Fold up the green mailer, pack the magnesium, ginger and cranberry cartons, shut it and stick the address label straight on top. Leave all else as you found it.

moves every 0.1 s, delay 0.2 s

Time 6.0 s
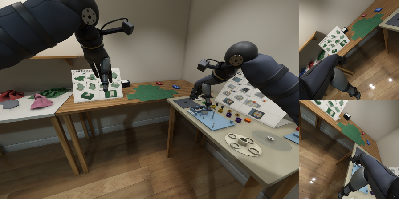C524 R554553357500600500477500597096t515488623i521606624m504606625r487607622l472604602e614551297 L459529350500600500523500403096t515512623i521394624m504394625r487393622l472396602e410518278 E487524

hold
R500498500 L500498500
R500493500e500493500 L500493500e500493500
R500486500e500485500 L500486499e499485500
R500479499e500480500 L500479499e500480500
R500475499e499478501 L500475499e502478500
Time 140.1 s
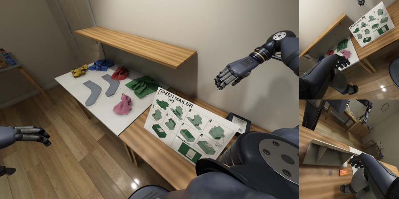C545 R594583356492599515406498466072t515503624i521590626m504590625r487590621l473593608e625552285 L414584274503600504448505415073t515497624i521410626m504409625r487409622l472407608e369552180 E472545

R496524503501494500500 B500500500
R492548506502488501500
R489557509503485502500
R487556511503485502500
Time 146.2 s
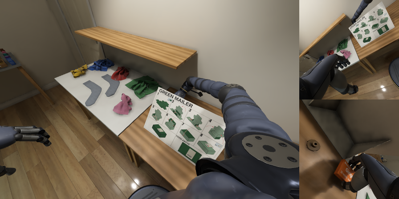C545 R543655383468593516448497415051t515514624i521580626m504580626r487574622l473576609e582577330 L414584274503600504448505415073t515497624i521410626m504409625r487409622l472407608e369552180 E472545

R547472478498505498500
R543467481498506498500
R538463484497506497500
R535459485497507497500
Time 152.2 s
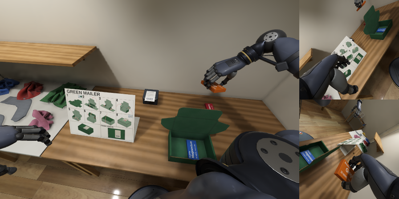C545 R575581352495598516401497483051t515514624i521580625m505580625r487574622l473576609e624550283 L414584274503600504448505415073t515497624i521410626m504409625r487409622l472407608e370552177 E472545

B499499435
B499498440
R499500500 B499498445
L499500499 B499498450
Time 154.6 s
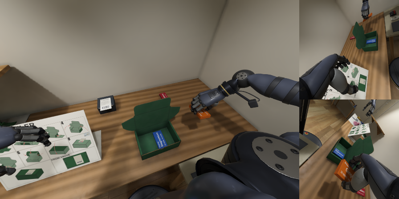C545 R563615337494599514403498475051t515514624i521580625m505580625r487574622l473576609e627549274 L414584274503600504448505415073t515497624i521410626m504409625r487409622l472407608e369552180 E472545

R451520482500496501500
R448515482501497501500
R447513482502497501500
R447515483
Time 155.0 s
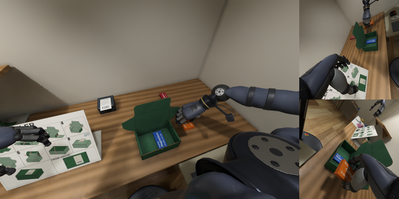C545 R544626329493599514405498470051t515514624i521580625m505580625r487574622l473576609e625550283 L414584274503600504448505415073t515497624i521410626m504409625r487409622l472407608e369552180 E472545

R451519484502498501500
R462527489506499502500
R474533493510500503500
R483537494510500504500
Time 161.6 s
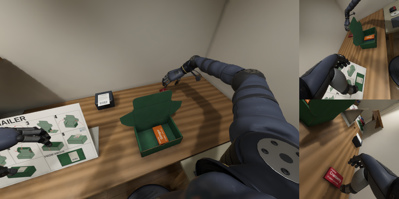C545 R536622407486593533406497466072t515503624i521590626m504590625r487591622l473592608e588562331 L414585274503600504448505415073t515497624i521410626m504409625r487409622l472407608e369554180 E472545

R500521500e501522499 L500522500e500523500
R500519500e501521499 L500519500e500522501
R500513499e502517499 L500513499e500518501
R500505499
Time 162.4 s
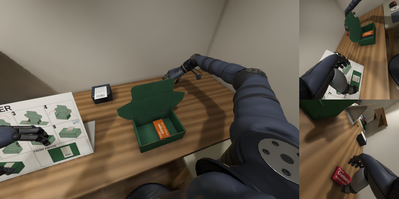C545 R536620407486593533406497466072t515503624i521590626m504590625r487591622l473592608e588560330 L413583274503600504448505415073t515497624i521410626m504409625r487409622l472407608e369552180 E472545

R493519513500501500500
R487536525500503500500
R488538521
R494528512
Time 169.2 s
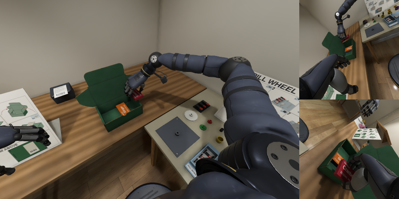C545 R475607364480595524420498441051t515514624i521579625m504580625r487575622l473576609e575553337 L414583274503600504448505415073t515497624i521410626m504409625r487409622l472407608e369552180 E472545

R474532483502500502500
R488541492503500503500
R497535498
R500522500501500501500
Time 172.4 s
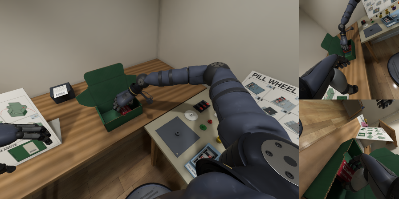C545 R460626354477593527419497441051t515514624i521579625m504580625r487575622l473576609e563559340 L415582274502600504446504416073t515497624i521410626m504409625r487409622l472407608e367565188 E472545

Rt501507500i499496500m500497500 L497500511502491493500t500492500i500506500m500507500r500506500l500508501
R500496501t500501500i500499500m500499500r500499500 L494501522504483485500t500487500i500511500m500512500r500512500
R500476500498501498500t500499500i500501500m500501500r500501500l500501500 L492501525505479481500i500511500m500511500r500512500l500507501
R501454500495502496500t500498500i500503500m500503500r500504500l500503500 L491502525505479481500t500496500i500501500m500501500r500506500l500504500
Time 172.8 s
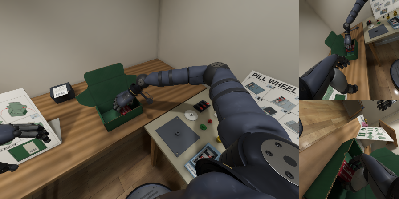C545 R460626354477593527419497441052t515513625i521580625m504580625r487575622l473576609e562559340 L413583277510599507456511411065t515493624i521413626m504413625r487412622l472413609e369574188 E472545

R505445500493508496500t500497500i500504500m500504500r500505500l500505500e503469499 L492502524505479482500i500502500m500503500r500502500l500504500
R510447500491515495500t500494500i500506500m500506500r500509500l500509500 L493502524505479482500t500499500i500502500m500502500e505512497
R514452501491523496500t500492500i500508500m500507500r500513500l500513499 L494502524505479482500t501494499i500506499m500504499e505515499
R516459503491530498500 L494503525505479481500t500499500i500501500m500501500e505517502
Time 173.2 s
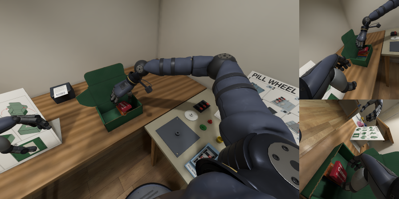C545 R462608354484596522414497448059t515510625i521583625m504584625r487579622l473580609e564551340 L410584289533592521492525404051t515486624i521420626m504420625r487421622l472419609e371577185 E472545

R515464503492533500500t500497500i500503500 L494503524505479481500e506519505
R513468503493534500500 L494503524505479482500i500499500e508525509
R509466504494534501500 L494503524505479482500
R505463506495534502500 L494503524504479482500
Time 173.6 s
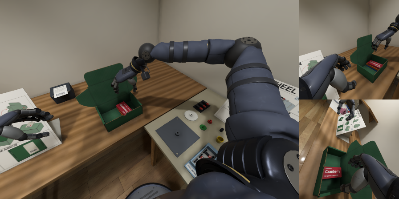C545 R468592355493599515401496484072t515503625i521590625m504590625r487591622l473592608e571537336 L408585299547580538525529408047t515484624i521422625m504422625r487421622l472419609e373584186 E472545

R501461510495534503500 L495503524504479481500
R497459514495534503500 L495503524505479481500
R492457519495534503500e481470493 L495504525505479482500
R489458520496532504500e476470493 L495504525505479482500
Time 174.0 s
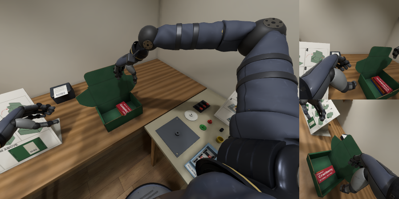C545 R470576358496599509407493535072t515503625i521590625m504590625r487591622l473592608e574525332 L406585310552562558560523423047t515484624i521423625m504422625r487421622l472419609e378599193 E472545

R492474513498520503500 L495503525504479482500
L497503523504480483500
R501500501 L500501514503487490500
hold
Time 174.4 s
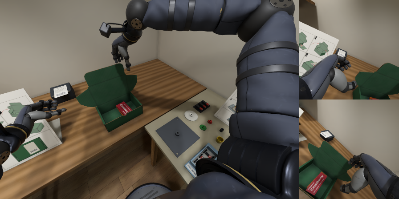C545 R467560365495600505431492572072t515503625i521590625m504590625r487591622l473592608e567514329 L403586323544541580587504450047t515484624i521422625m504422625r487421622l472419609e392616207 E472545

L499500500
L498500499500500500500
hold
hold
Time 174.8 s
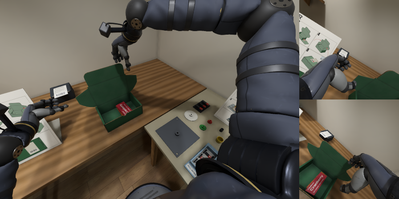C545 R467560365495600505431492572072t515503625i521590625m504590625r487591622l473592608e566514329 L402586326540537584590500457047t515484624i521422625m504422625r487421622l472419609e398621213 E472545

hold
R501500500
hold
hold
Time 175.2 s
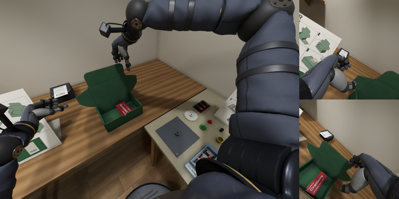C545 R467560365495600506431492572072t515503625i521590625m504590625r487591622l473592608e566514329 L402586326540537584590500457047t515484624i521422625m504422625r487421622l472419609e398621213 E472545

hold
R505518491501486498500
R509536482503473496500
R510543481504468497500e520527506
R507541484504467497500
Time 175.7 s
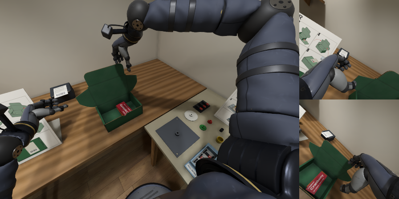C545 R468563364496600506425493565072t515503625i521590625m504590625r487591622l473592608e568517330 L402586326540537584590500457047t515484624i521422625m504422625r487421622l472419609e398621213 E472545

R501539488504467497500
R496537491505468498500
R492534495506468499500
R489532497507468499500e487525511
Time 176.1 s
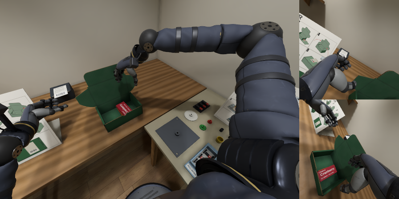C545 R471581356497599510403495522072t515503625i521590625m504590625r487591622l473592608e574529333 L402586326540537584590500457047t515484624i521422625m504422625r487421622l472419609e398621213 E472545

R486533497508468500500e483525511
R485535497507468501500e480529511
R488541498504469500500e478532510
R491547499500473499500e474535509
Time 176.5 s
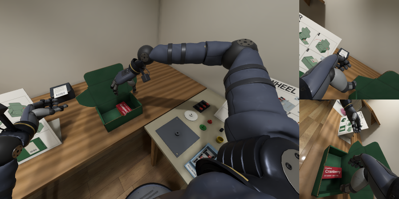C545 R466596355491598518404496473072t515503625i521590625m504590625r487591622l473592608e569540337 L402586326540537584590500457047t515484624i521422625m504422625r487421622l472419609e398621213 E472545

R494547500498481498500e477531507
R497543500497488498500e482526503
R499534499e487519502
R500524499
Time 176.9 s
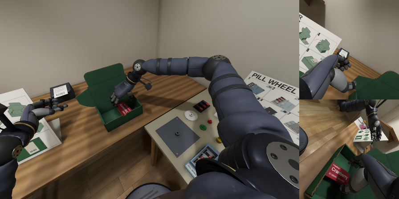C545 R461615354486598514421497439072t515503625i521590625m504590625r487591622l473592608e559554341 L402586326540537584590500457047t515484624i521422625m504422625r487421622l472419609e398621213 E472545

R500512500500500500500
R500504500
hold
hold
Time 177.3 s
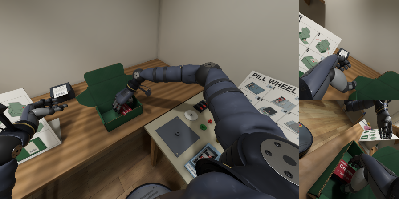C545 R461626354486598511424497435072t515503625i521590625m504590625r487591622l473592608e556560341 L402586326540537584590500457047t515484624i521422625m504422625r487421622l472419609e398621213 E472545

hold
hold
R500499500
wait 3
Rt500504500i500495500m500495500r500496500l500495501
Rl500495501
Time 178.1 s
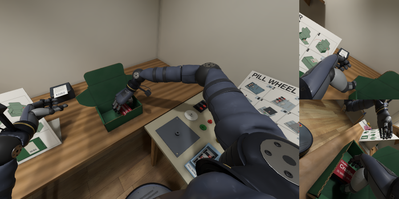C545 R461626354487598511424497435072t515503625i521590625m504590625r487591622l473592608e556560341 L402586326540537584590500457047t515484624i521422625m504422625r487421622l472419609e398621213 E472545

Ri500495500m500495500r500496500l500496500
Rt500503500i500495500m500495500r500496500l499500499
Rt500503500i500495500m500495500r500496500l499502499
Rt500504500i500495500m500495500r500495500l499503498
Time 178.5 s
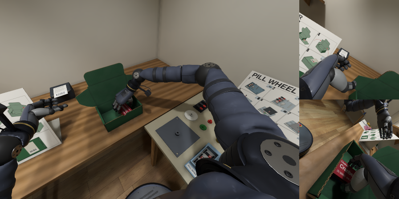C545 R461626354487598511424497435063t515507625i521585625m504584625r487587622l474583611e556560341 L402586326540537584590500457047t515484624i521422625m504422625r487421622l472419609e398621213 E472545

Rt500504500i500495500m500495500r500495500l499504498
Rt500504500i500495500m500495500r500495500l499504498
Rt500499500i500499500m501500500r500495500l499508498
Rt500504500i500499500m500500499r500494500
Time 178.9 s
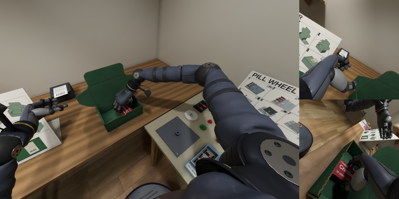C545 R461626354487598511424497435054t515510625i521579625m504579626r487581622l474582611e556560341 L402586326540537584590500457047t515484624i521422625m504422625r487421622l472419609e398621213 E472545

Rt500509499i500497499m500499499
Rt500513499i500495499m500497499r500498499
R500499500r500498499
R499498501500501500500t500512499i500493500m500495500
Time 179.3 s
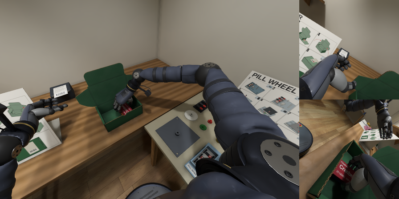C545 R461626354487598511424497435052t516511625i521578625m504579625r487576622l473590609e556560341 L402586326540537584590500457047t515484624i521422625m504422625r487421622l472419609e398621213 E472545

R497498503500503500500
R494499505500505500500
R494500505500504500500
R496501503500503500500
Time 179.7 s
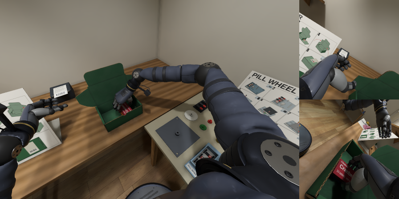C545 R460626355487598512422497437051t516512624i521578626m504578626r487575621l473590609e555560341 L402586326540537584590500457047t515484624i521422625m504422625r487421622l472419609e398621213 E472545

hold
R500501500
hold
hold
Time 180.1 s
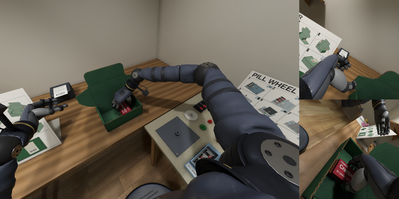C545 R458626356487598512420497440051t516512624i521578626m504578626r487575621l473590609e554560342 L402586326540537584590500457047t515484624i521422625m504422625r487421622l472419609e398621213 E472545

hold
Rt500506500i500497500m500498500
Rt499500500i500500501m500500501r500500501
Rt500498500i500501500m500502500r500502500l500501499
Rt500497500i500503500m500503500r500503500l500503499
Rt500497500i500504499m500504499r500505500l500504498
Rt500493500i500509500m500509500r500512500l500508497
Rt500494500i500509500m500509500r500512500l499507497
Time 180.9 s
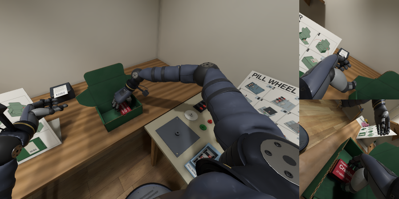C545 R459626356487598512420497440057t515509625i521580626m504581626r487577621l473591609e554560342 L402586326540537584590500457047t515484624i521422625m504422625r487421622l472419609e398621213 E472545

Rt500497500r500509500l499504498
Ri500503499m500503499l500499500
Rl500498501
R501487499501500500500l500499501
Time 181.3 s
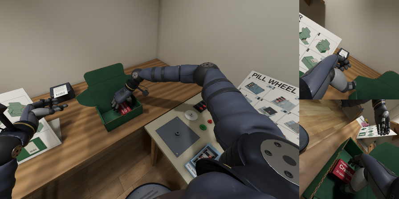C545 R459626356487598512420497440071t515503625i521589626m504589626r487589622l472595607e554560342 L402586326540537584590500457047t515484624i521422625m504422625r487421622l472419609e398621213 E472545

R502465499501501500500e508479500
R506449497502505502500e517470498
R512446494504511503500e529466494
R517450494503520502500
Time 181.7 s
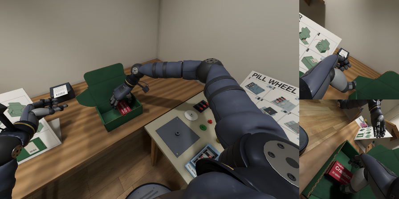C545 R459616356487598514419497441072t515503625i521591625m504591625r487590622l473592608e556556341 L402586326540537584590500457047t515484624i521422625m504422625r487421622l472419609e398621213 E472545

R517455498498528501500
R515461501493532500500
R513466503492533500500 L500500500
R511467505492534500500e512469488
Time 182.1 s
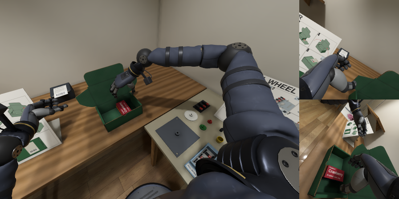C545 R466595355490598519404496471072t515503625i521591625m504591625r487591622l473592608e568542338 L402586326540537584590500457047t515484624i521422625m504422625r487421622l472419609e398621213 E472545

R508465506493534501500e506468488
R503461508494534502500e501470489
R498459512494534503500e493470490
R494458517495534503500e485469491
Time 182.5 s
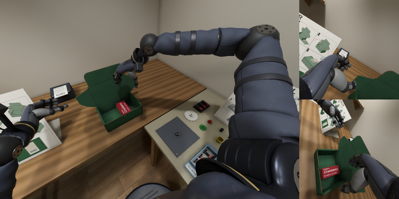C545 R471581357496599511403494522072t515503625i521591625m504591625r487591622l473592608e574529333 L402586326540537584590500457047t515484624i521422625m504422625r487421622l472419609e398621213 E472545

R490457520496535504500e478469492
R491466516497527503500e479477494
R495483508499513502500e489489497
hold
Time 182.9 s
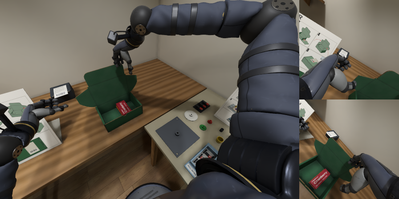C545 R468564363496600506423493563072t515503625i521591625m504591625r487591622l473592608e569516329 L402586326540537584590500457047t515484624i521422625m504422625r487421622l472419609e398621213 E472545

R501501500500500500500
hold
Re500506503
Re501516509
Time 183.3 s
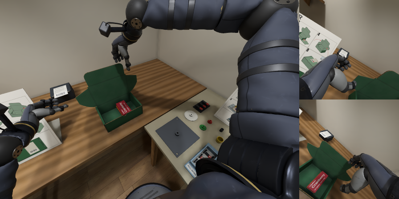C545 R467560365495600505431493572072t515503625i521591625m504591625r487591622l473592608e566513328 L402586326540537584590500457047t515484624i521422625m504422625r487421622l472419609e398621213 E472545

Re501523512
Re500526513
Re499526512
Re498525511
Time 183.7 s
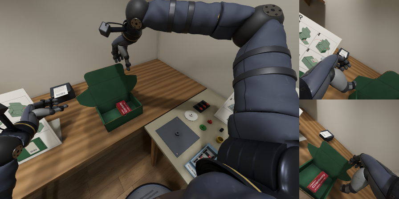C545 R467560365495600505431493572072t515503625i521591625m504591625r487591622l473592608e566519331 L402586326540537584590500457047t515484624i521422625m504422625r487421622l472419609e398621213 E472545

Re496526510
Re495525509
Re493526509
Re493525508
